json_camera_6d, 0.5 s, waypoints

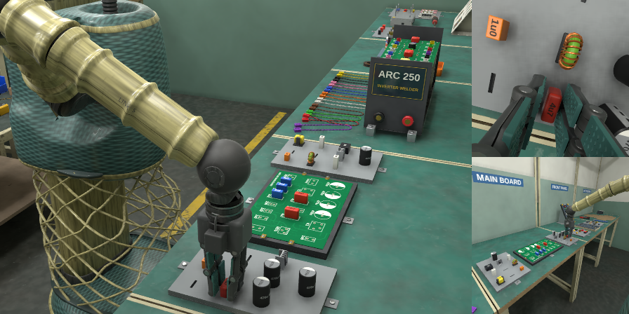R -18 223 963, 1 90 43, 92 16 -35, 22. Base. Camera 639, 0 -90 -43
{"arm": {"position": [-0.018, 0.223, 0.963], "rotation": [0.382, -0.401, 0.833, 0.924, 0.159, -0.347], "gripper": 0.022}, "base": [0.000, 0.000, 0.000]}

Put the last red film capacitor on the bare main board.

{"arm": {"position": [-0.017, 0.223, 0.963], "rotation": [0.378, -0.398, 0.836, 0.926, 0.157, -0.343], "gripper": 0.000}, "base": [0.000, 0.000, 0.000]}
